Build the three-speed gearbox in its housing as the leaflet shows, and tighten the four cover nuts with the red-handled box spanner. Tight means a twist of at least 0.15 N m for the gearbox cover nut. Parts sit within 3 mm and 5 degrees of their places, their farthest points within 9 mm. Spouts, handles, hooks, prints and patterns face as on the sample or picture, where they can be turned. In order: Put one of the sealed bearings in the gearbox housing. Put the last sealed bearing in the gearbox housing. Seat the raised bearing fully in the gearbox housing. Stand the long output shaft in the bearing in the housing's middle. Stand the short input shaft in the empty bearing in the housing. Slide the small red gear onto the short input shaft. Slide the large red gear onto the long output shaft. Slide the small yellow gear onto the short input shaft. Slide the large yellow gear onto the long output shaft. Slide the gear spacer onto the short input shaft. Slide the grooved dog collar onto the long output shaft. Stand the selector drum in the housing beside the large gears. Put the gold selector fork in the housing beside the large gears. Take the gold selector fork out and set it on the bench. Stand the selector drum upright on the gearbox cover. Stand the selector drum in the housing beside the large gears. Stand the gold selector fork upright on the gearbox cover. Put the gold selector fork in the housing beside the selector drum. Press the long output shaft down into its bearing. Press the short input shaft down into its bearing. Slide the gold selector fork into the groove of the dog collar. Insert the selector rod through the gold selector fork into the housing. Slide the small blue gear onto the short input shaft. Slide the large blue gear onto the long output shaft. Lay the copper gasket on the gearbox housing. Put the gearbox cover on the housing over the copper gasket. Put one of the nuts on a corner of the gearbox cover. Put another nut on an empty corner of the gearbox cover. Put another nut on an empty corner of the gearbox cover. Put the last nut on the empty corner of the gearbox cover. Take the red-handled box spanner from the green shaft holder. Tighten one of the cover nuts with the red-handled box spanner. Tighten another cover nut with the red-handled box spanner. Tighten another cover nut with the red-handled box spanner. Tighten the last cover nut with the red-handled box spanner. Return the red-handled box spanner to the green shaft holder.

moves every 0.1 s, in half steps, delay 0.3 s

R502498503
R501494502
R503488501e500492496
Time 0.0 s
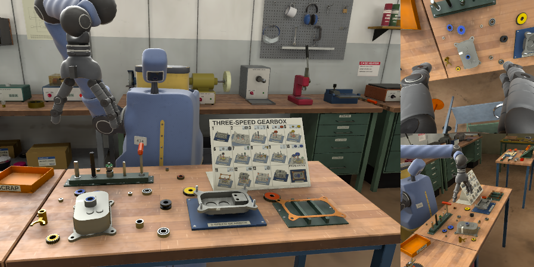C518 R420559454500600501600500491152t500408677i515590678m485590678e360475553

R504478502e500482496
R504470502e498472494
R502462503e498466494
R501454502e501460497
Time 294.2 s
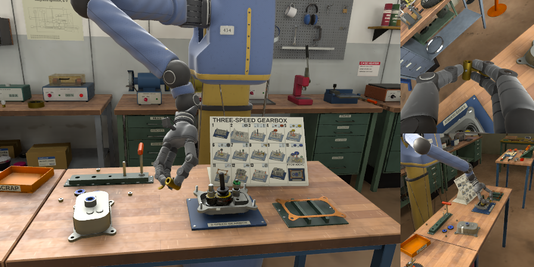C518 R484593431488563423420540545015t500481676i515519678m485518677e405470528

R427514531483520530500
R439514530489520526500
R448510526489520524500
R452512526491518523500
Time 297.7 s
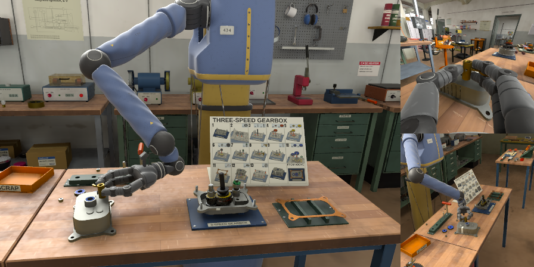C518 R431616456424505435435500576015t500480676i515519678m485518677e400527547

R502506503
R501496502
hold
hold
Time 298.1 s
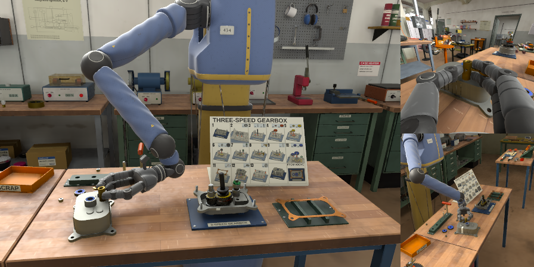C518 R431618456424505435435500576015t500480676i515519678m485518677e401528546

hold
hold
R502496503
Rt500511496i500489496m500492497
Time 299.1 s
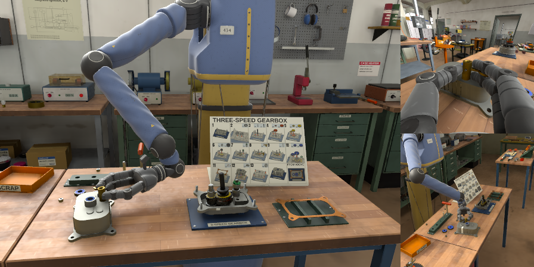C518 R431618456424505435435500576018t500478677i515520678m485518678e401528546

R503496505m500514500
R504496507t500494500i500506500m500513501
R508496509t500498500m500509501
R515496512
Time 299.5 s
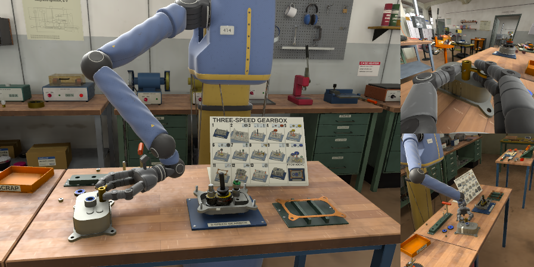C518 R431618456424505435435500576032t500472677i515526678m485526677e401528546

R520496516m500502500
R521496517m500497500
R522496519m500495500
R522498519m500495500
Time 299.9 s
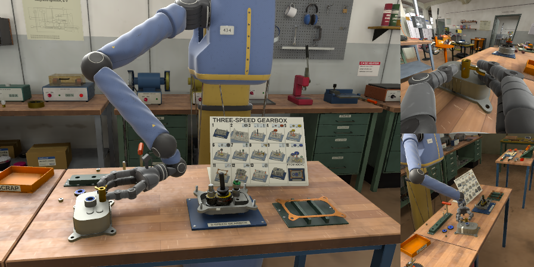C518 R433618458424505435435500576043t500468676i515530678m485537678e401529547

R521498517m500496500
R517496515m500498500
R515496512
R511496510
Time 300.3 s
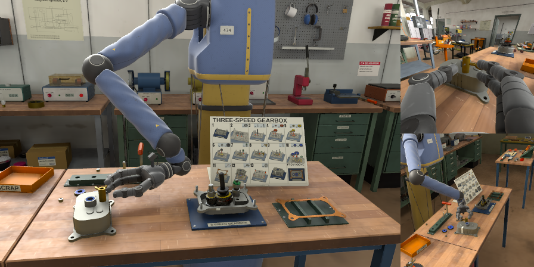C518 R437618461424505435435500576041t500468676i515530678m485532678e401532548

hold
hold
hold
hold
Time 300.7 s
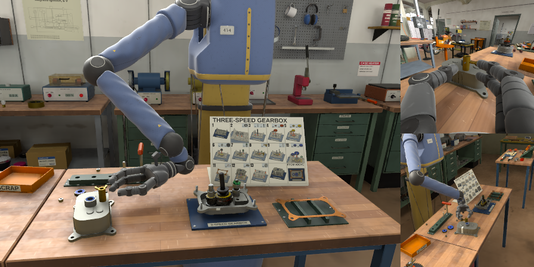C518 R440618463424505435435500576040t500468676i515530678m485531678e402533549

R506494506501498497500t500504500i500496500m500496500
R508492509502496496500t500505500i500495500m500495500
R508490509502496496500i500495500m500495500
R508490509502496496500t500501500i500499500m500498500
R508482509506494494500t500506499i500495499m500495499
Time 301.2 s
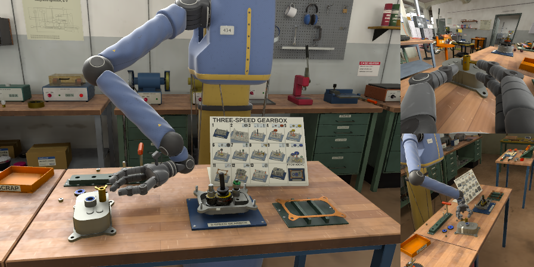C518 R440617464425507435434500575037t500470676i515528678m485529678e401533549

R508470509507492488500t500502500i500498500m500498500
R504450500499488477500t500506499i500495499m500495499
R501438490491486463500t500499500i500501500m500501500
R496440483488488460500
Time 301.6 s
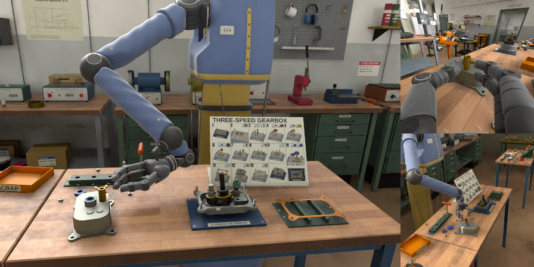C518 R442615465428512432431501573027t500475676i515524678m485524678e398531551

R494454480492492465500t500497501
R495462477494494468500
R494466476494496468500
R495474477495498470500
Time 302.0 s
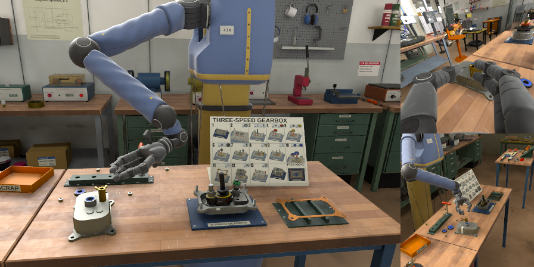C518 R442604462439525425428523566026t500475676i515524678m485524678e389516552

R493480478496500472500
R493484481498500471500
R491484479498500471500e500404478
R490484473498502461500e483412504
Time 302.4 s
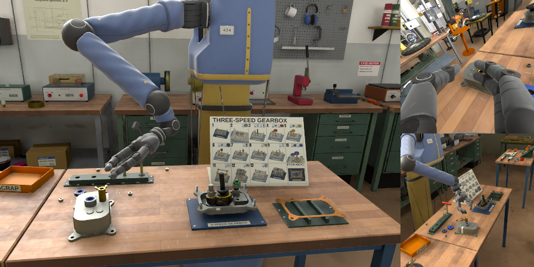C518 R440599457448534422434541562028t500474677i515524678m485524678e385500549

R486486467500506448500e464438533
R484486468501510440500e451468553
R485486469502516437500e450496559
R484490475504522440500e461506547
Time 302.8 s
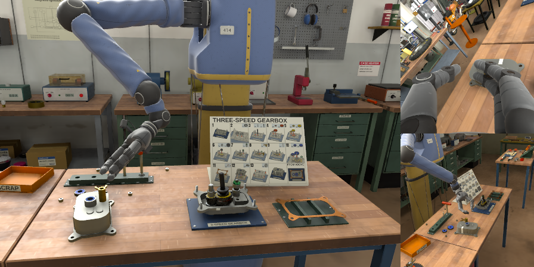C518 R437597451457545422448559562028t500474677i515524678m485525678e383482547

R484492479508526442500e475506535
R486492483510530446500e486506523
R484492486511536450500e490504511
R486494493511542455500
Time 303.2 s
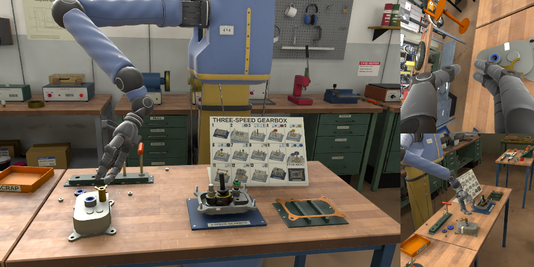C518 R434596445471563428487572568028t500474677i515524678m485525678e374479558

R485494495512546456500
R486494497513548458500
R487492499514550462500
R489494502513552468500
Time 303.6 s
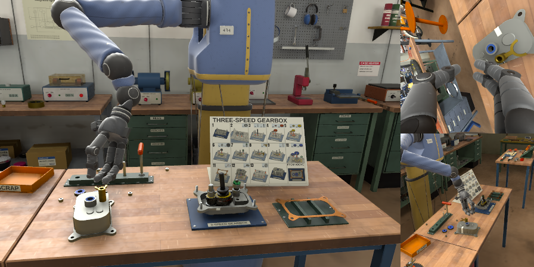C518 R431596442478577440533563570028t500474677i515524678m485525678e372480560

R490496507511554469500e519504478
R491496508512556471500e520498475
R491494508511556474500
R494496509513558475500
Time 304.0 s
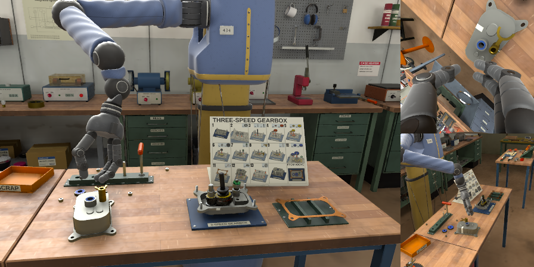C518 R428596442482588456572543554028t500474677i515524678m485525678e374481558

R493498512512558478500e521500474
R496500512510560479500e523500473
R499504513511560481500e521508477
R498512516511560481500
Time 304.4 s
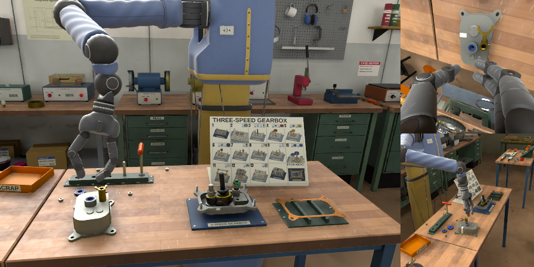C518 R425596444485595471595522521028t500474677i515524678m485525678e377481554

R497514514511560484500
R498514516511560484500
R501516516511560484500
R501516516512556485500
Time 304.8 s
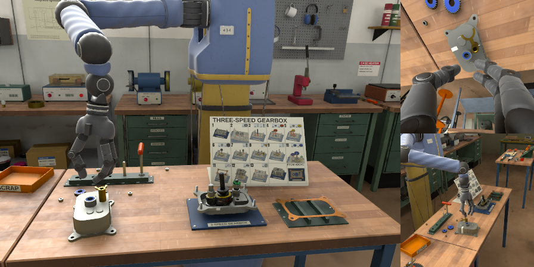C518 R424599447489598485597507477028t500474677i515524678m485525678e381482550

R503516515510550486500e513510487
R502510511506538491500e510500489
R502502506504522495500
R503500505501510497500
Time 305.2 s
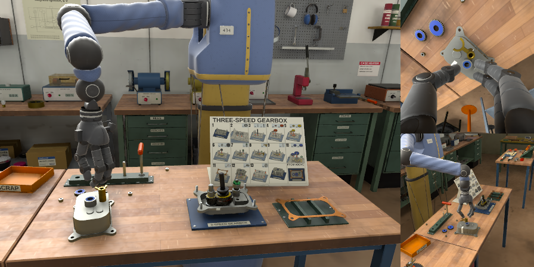C518 R424603450497600497579500439028t500474677i515524678m485525678e383487548

hold
R502496503500500500500
hold
hold
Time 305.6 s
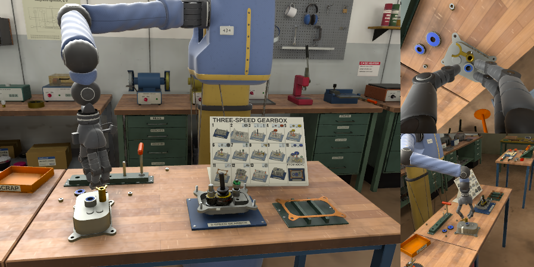C518 R424604451500600499569499427028t500474677i515524678m485525678e384486548

R509504503498496497500t500501500i500499500m500499500
R513508506497494492500t500503499
R514508507t500501500i500501500m500501500
R510506505i500500501m500499500
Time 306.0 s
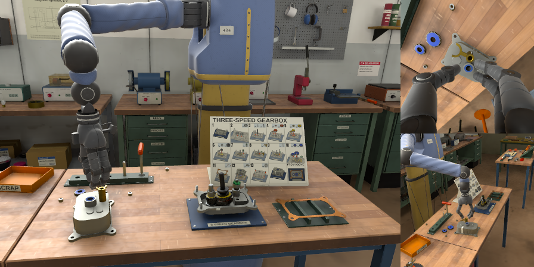C518 R425604451501600499569499428028t500474677i515524678m485525678e384487548

R509510503
R504516502
R502516503
R502516503
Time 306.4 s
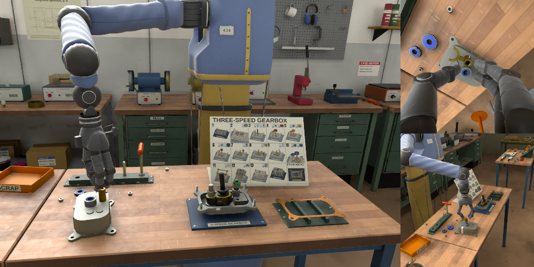C518 R427607452504600499571496429027t500475677i515524678m485524678e383488549

R502512503
R501508502
hold
R504500502
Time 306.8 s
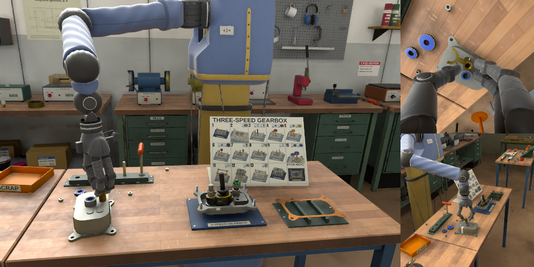C518 R427611452504600499570496429026t500475677i515524679m485523678e383490548

hold
hold
hold
hold
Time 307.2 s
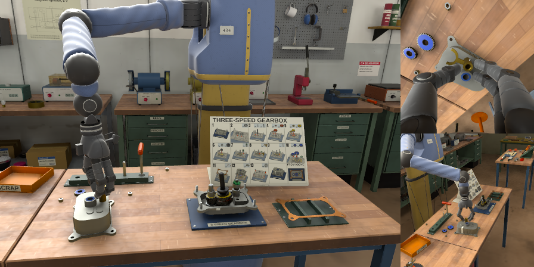C518 R427613452504600499570496429026t500475677i515524679m485523678e384491548

hold
Rt500505500i500494500m500496501
hold
Rt500505500i500494499m500495500
Rt500505500i500494500m500494500
Rt500505500i500499500m500494500
Rt500500499m500495500
R504496502t500499500i500499499m500494500
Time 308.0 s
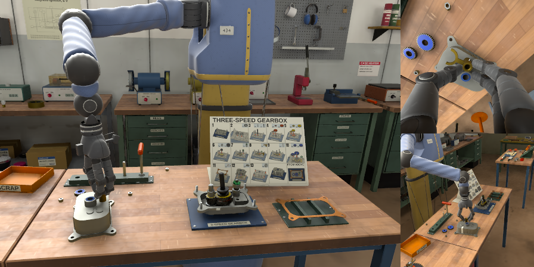C518 R427613452504600499570496429017t500480677i515519679m485520678e384491548

Rm500494500
Rm500494500
Rt500503499i500496499m500498499
R501496502t500509496i500493497m500496497
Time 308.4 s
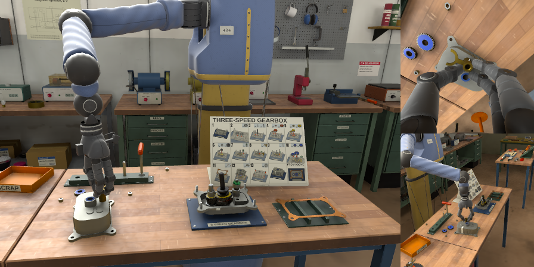C518 R427613452504600499570496429014t500480677i515519679m485513678e384491548

Rt500513495i500489496m500493496
Rt500514494i500488495m500493496
Rt500512496m500495498
Ri500486495
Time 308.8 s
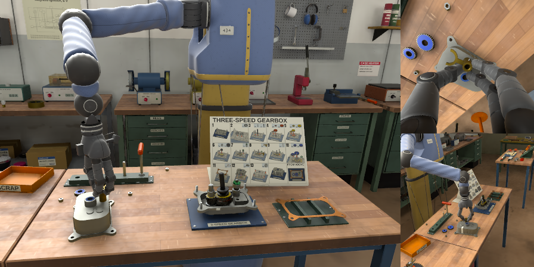C518 R427613451504600499570496429009t500481677i515518679m485508677e384491548

Rt500509496i500485495
Rt500509496
hold
hold
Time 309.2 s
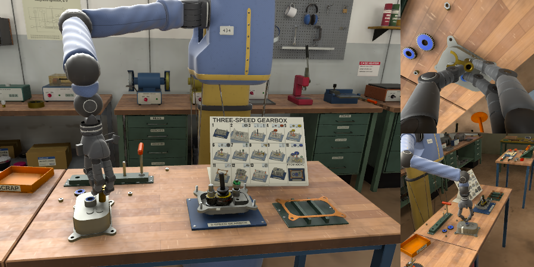C518 R427613451504600499570496429003t500485676i515519679m485501674e384491548

hold
hold
R502494503
hold
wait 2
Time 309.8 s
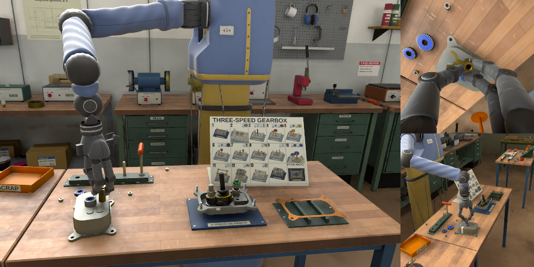C518 R427613451504600499570496429003t500485676i515519679m485501674e384491548

R501494502
hold
R502490503i500484494m500499500
R502488503
R504486502
R504488502
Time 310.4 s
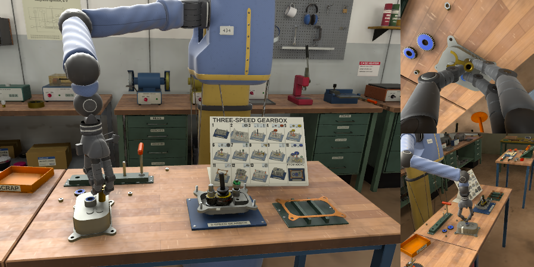C518 R427612451504600499570496429003t500485676i515519679m485501674e384491548

R501488502
hold
hold
hold
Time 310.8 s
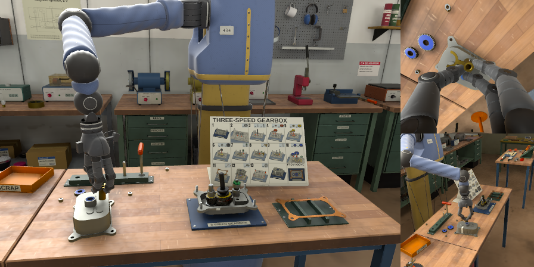C518 R428611452504600498570496429003t500484676i515519679m485500674e383490548

hold
R502478503
R508458502500498500500
R531444497500492500500
R558442494500486500500e524464468
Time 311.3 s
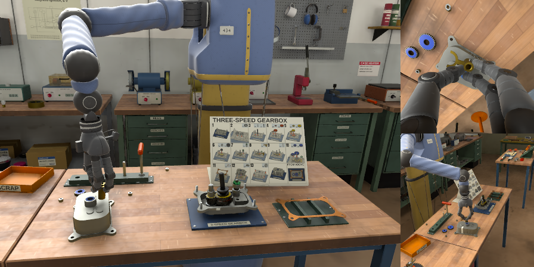C518 R427610451504600499570496429003t500484676i515519679m485500674e383490549

R580448491502482499500e537442454
R589458490502480499500e546440446
R594468494502478499500
R596472497502476499500e551462453
